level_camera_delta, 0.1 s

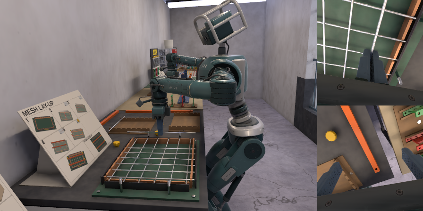R 85 275 1738, 1 100 0, 34 -1 94, 110. L -8 354 1045, -1 100 1, 16 0 99, 3. Base. Camera 436, -1 22 98, 100 5 0

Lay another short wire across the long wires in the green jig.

L500509500500500500497 B500500500
